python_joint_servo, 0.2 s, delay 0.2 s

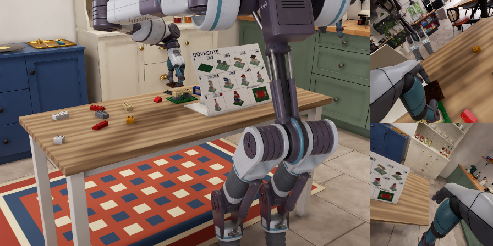R joints 39 145 -49 141 48 -4 75, 406 -489 352, 0 0 -100, 100 0 0, 119, tips 21 -14 152, 30 130 154, 6 130 155. L joints 102 39 -96 88 112 -94 -117, 619 173 100, -2 3 -100, 97 23 -1, 33, tips 24 -21 138, 25 -94 138, 9 -55 83. Torso joints 457. Base. Camera -1159 608 594, 90 -25 -35, -26 -97 0
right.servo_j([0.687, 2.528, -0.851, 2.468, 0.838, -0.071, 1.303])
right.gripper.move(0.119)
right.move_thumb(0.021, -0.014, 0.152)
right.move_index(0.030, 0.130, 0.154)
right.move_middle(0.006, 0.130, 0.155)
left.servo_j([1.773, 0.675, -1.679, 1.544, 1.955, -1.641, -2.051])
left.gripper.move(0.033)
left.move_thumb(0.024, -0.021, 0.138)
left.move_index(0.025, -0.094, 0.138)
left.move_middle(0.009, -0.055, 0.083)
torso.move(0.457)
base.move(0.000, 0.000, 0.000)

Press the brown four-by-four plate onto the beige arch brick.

right.servo_j([0.690, 2.530, -0.851, 2.470, 0.838, -0.070, 1.303])
left.servo_j([1.767, 0.525, -1.666, 1.319, 1.972, -1.639, -2.057])
left.gripper.move(0.018)
left.move_thumb(0.025, -0.041, 0.133)
left.move_index(0.027, -0.075, 0.132)
left.move_middle(0.009, -0.055, 0.082)
